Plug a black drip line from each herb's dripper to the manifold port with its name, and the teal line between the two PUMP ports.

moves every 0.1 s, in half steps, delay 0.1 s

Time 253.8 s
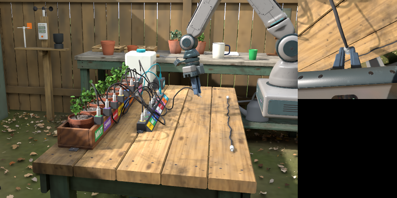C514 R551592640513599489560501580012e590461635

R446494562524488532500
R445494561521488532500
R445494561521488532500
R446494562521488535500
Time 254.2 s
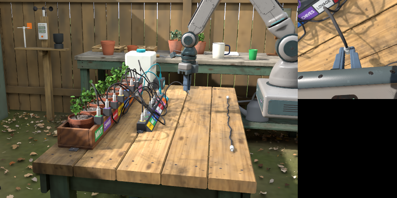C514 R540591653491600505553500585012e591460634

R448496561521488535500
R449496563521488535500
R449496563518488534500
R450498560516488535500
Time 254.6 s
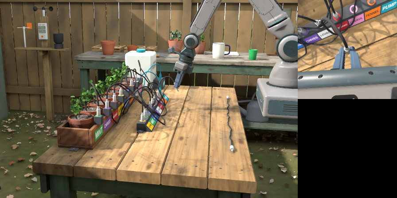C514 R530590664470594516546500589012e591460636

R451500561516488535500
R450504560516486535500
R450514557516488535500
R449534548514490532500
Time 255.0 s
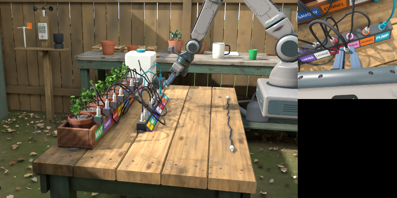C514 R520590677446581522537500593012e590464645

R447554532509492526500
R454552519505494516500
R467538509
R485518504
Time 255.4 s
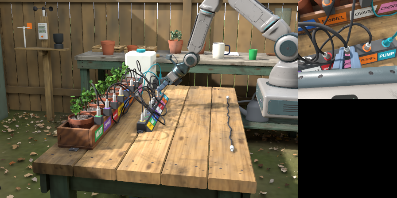C514 R510600683433571523533500595012e581477655

R496508501
hold
R500500500
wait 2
R499506498501500502500
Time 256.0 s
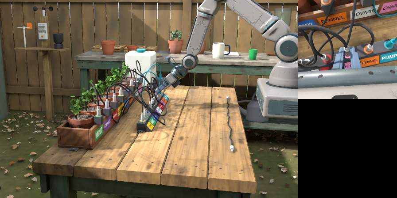C514 R509602683433571523533500595012e579479656

R500514497
R500518497501500502500
R499518498
R500518500
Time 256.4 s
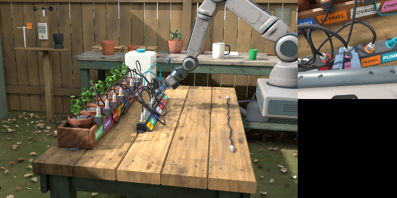C514 R509604683432570523533500595012e577481656

R502522499500500497500
R502526499499500496500
R502530499
R503534498498500494500
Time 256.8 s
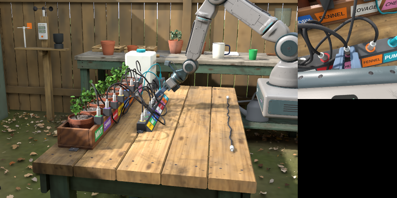C514 R508606683432569524533499595012e576484656

R503542498496500491500
hold
hold
R503524498497500492500
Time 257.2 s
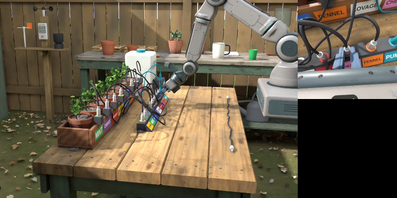C514 R508608683432569524533500594012e575485656

R502514499498500494500
R502506499498500497500
R502498499499500498500
R502496499
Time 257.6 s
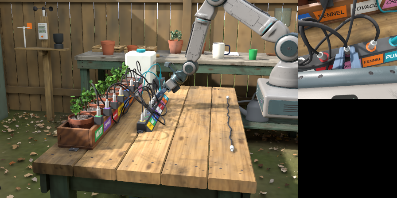C514 R508608683432569524533500594012e575484656

hold
hold
R502498499500500500511
R502500499
hold
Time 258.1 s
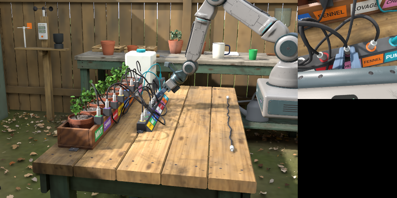C514 R508608683432569523533500595023e575484656

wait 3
R500500500
hold
hold
R514486495
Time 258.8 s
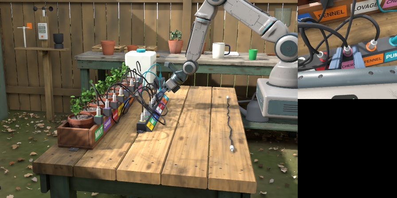C514 R508608683432570523533500595023e575484656

R528470491
R547446490
R560430490499498496500
R560424498495494486500
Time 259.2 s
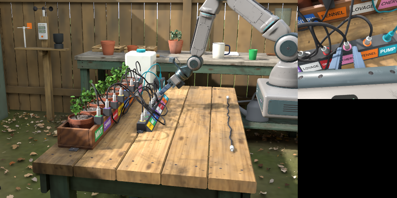C514 R515600681432570523533500595023e580478655

R554428505491490474500
R546440511489486466500
R541450512490484463500
R544458515493484463500
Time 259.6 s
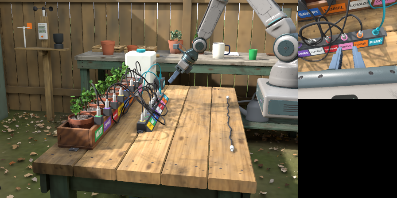C514 R527585682447584513523500597023e603462659

R546464518494482465500
R553474518494480465500
R558486517494480465500
R559494516494478465500
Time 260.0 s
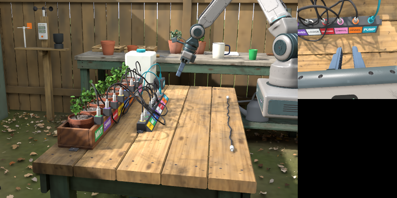C514 R536580685466594505512499599023e615462669

R559498516497478465500
R560498518498478467500
R560498518501476467500
R560500518502474469500
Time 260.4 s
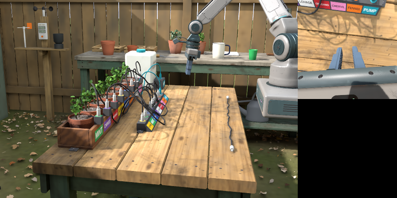C514 R550579689492600500494500600023e621464675

R560500518503474468500
R560498518505474469500e500502503
R560498518506472471500
R562498519507472472500
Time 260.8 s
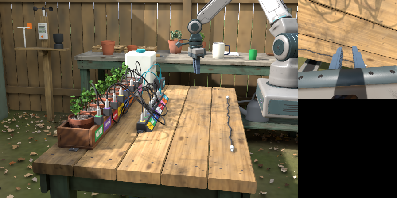C514 R561579692511599502477500597023e620464675

R560498518510470473500
R558498517511470474500
R560500518511468477500
R559500519512468479500
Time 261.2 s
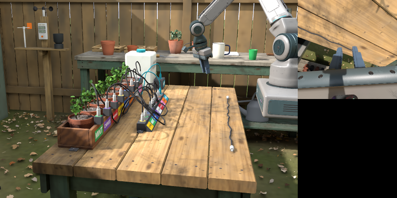C514 R575579697529595515454500589023e620462672

R558502517512468479500
R554510515513466480500e500496493
R550520517514466482500
R546530515514466485500
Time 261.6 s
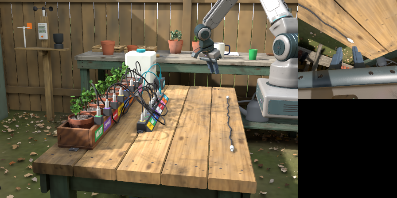C514 R587581700536588531434500575023e620461670

R538538511514464485500
R534542509513464488500
R532544513514464489500
R531544515516464491500
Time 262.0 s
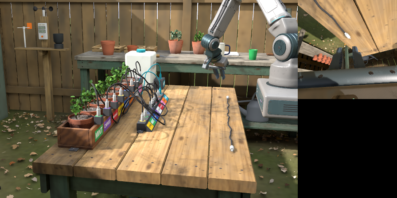C514 R594589703533581549417500556023e615464672

R528542514514462492500
R526542515512462493500e483534535
R525544517514462495500e488544544
R527554520512466496500e488558554
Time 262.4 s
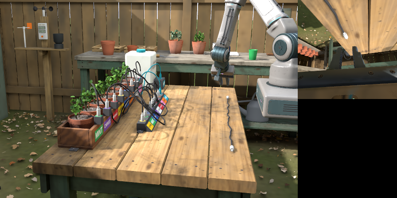C514 R599597706524575562406501535023e612468676

R529560519510470497500e489568558
R524554515506480498500e492562553
R516542511
R506524508
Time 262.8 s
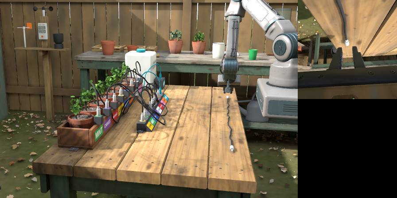C514 R604608709513571569402501518023e610481687

hold
hold
hold
R505504516
R508510534500500503500
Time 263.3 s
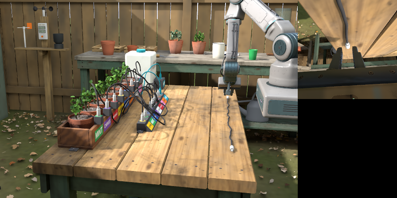C514 R605610710513570570402501518023e609484690

R510520547500502503500
R510526550
R506528535
R505524521
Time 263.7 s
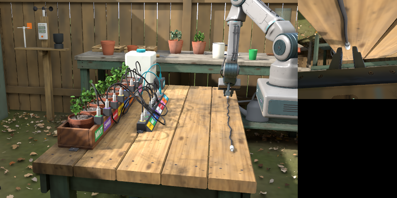C514 R606614718513571569402500519023e612487693

R503516508
R500506503
hold
R499500498500500500477
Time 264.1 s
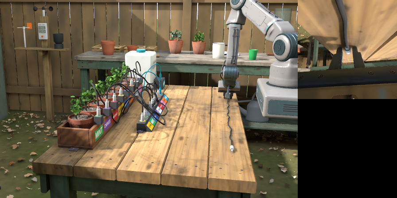C514 R607617721513571569402500519023e613490695

hold
R500500500
hold
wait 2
R497480500
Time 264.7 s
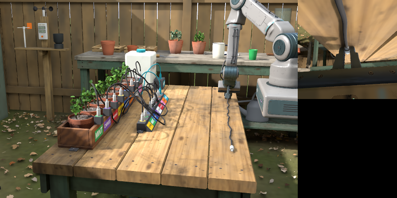C514 R607617721513571569402500519012e612490695

R492458496498500501500
R479432488493502500500
R467418482487504502500e520404430
R457410479476506505500e532392412
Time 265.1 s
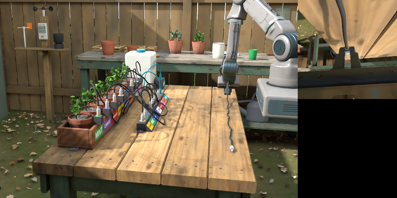C514 R605610720513572568402500520012e614482690

R455410476468508507500e536396404
R452412476466508508500e537412405
R451418477467508509500e546436428
R452420479467510509500e555454449
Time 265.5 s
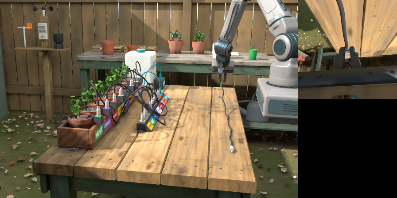C514 R595589715513586550403500525012e623458668

R453418480466510511500e555468467
R444422475464510512500e547480483
R433430467462512513500e536494501
R420450460462514513500
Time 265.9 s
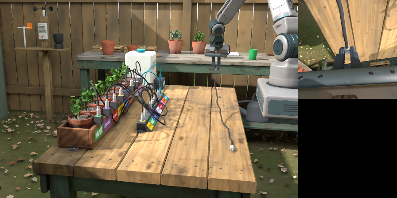C514 R586574711509595531405499531012e631453663

R409472455462514513500
R401490451464516515500
R397496449466516515500
R399496448466518515500
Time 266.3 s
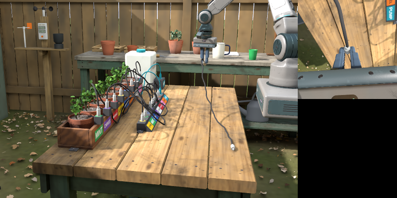C514 R567567702501600505408499540012e631457669

R396496447468518517500
R393498447469520518500
R392498445472520519500
R391496444473522520500
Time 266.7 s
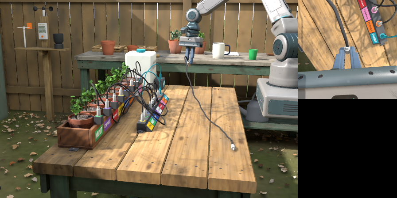C514 R543566689488597480415500553012e623467679

R391496447475522521500
R391498447475524521500
R391498444477524519500e462540523
R391498444480526520500
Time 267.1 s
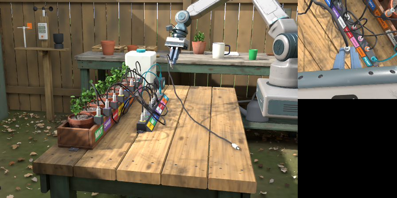C514 R524565679473591468424500565012e617472683

R391498444483528520500
R393500443485528521500
R393502443485528521500
R399514448489528518500
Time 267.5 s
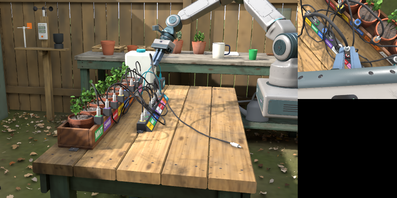C514 R498565666452580463439500579012e604480684

R407538452490528517500
R418560464494522515500
R431574481496516511500
R446568498499510506500
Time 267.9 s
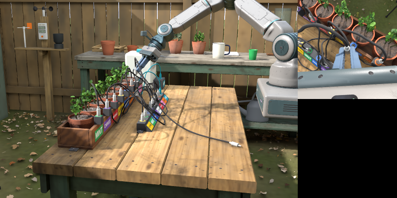C514 R482572657439572467452500588012e594487682

R462552503
R478530504
R490512503
hold
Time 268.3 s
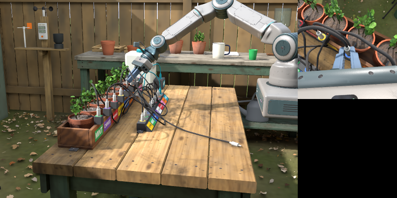C514 R473582657436571469456500590012e586496682

hold
R502500499
hold
hold
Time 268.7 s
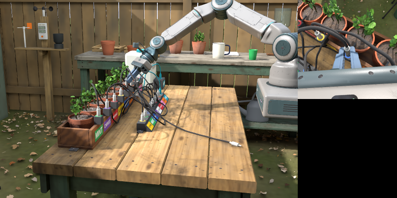C514 R473583657436571469456500590012e586497681

R500506500498500501500
R500514500
R500520500497500502500
R500518500
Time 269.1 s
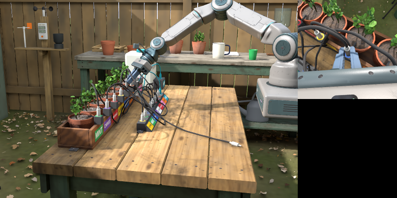C514 R473584657436570469456500590012e586498682

R501518502500500500500
R501520502
R503526500503500498500
R503536500
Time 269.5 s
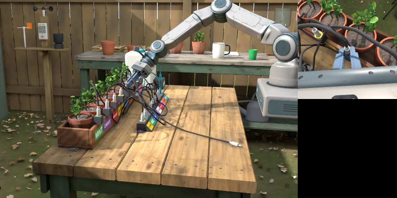C514 R472587657435569468456500590012e585501684

R503544500501500492500
R503548500
R503550500502498489500
hold
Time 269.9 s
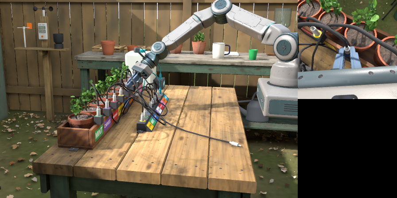C514 R472588657434568469456499590012e585503684

R503536500503500490500
R503520500501500494500
R502510499499500496500
R502500499
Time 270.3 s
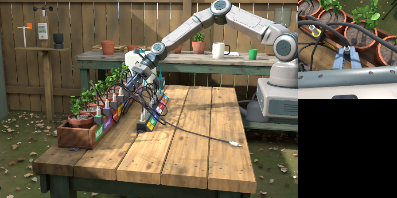C514 R472589657435569468456499590012e585503684

R502496499499500498500
hold
hold
R502498499500500500511
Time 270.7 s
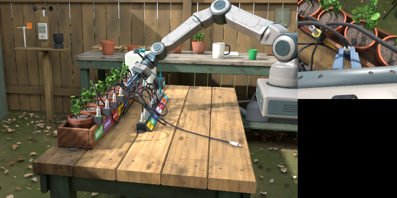C514 R472589657435569468456500590012e585503684

R502500499
hold
hold
hold
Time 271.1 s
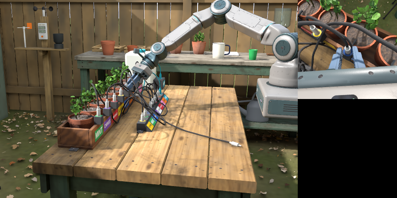C514 R473589657435569468456500590023e585502684

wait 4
R512486506
R528470511
R546444511
R556432498500500497500
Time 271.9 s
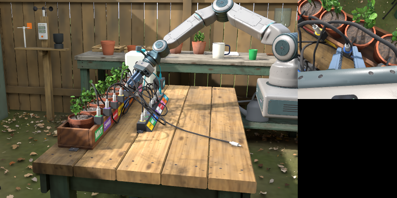C514 R476585658435569468456500590023e588500685

R562434469504506492500
R566452441506512485500
R564474425509518478500
R561492425510522473500
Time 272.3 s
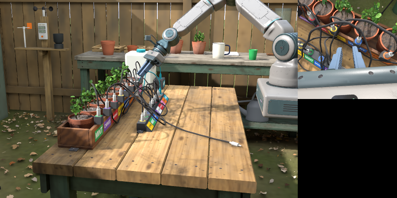C514 R491574649440576476463500593023e596475672

R561498428510524470500
R564498428509524468500
R564496428508524467500
R561498428506526468500
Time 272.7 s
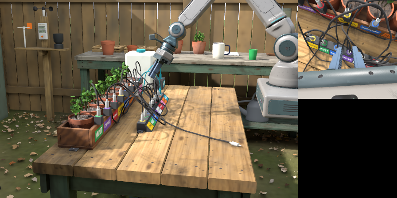C514 R503573636452587488477500597023e594463649

R561498428506526468500
R562498426503524468500
R562498426502524466500
R562500429501524467500
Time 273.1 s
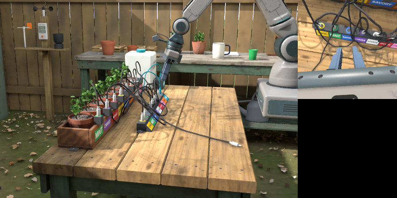C514 R515573621471596498495501600023e595456624

R561500428501526467500
R562500426499524468500
R562500426496524468500
R561500428493524468500
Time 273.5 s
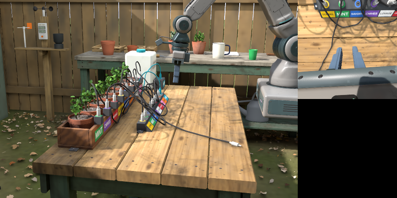C514 R528573606494600501513500599023e597455612

R561498428492526469500
R561498428492524469500
R562500426490524470500
R560504426489524471500
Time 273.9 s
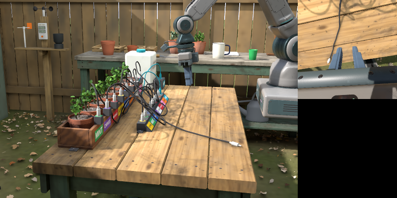C514 R541572591516599495530500595023e596456608

R559514429487524470500
R554526432486524471500
R548546440484524472500
R542560449484526472500
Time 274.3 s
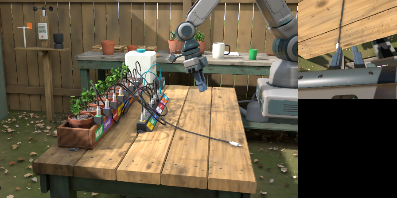C514 R553576577534592482547500588023e593459605

R540570453483526473500
R538572454481524474500
R538572454479524475500
R538574454481524477500
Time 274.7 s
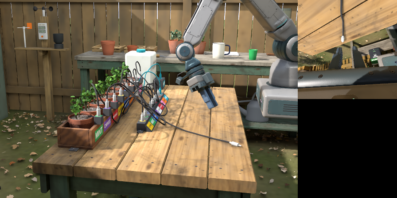C514 R562592566547580462563500578023e578471606

R537576455482520483500
R535576459486514488500
R526564471492508493500
R518546481
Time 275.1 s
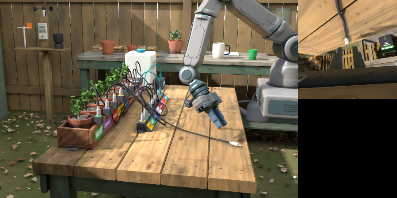C514 R569606558550571450571500571023e568482608

R508522491
hold
hold
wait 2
R510504487
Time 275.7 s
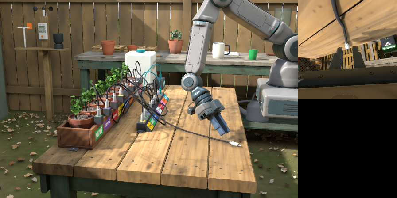C514 R570610556550570449571500570023e565487607

R523510473501502502500
R531520465
R532528466501502502500
R522530476500502500500
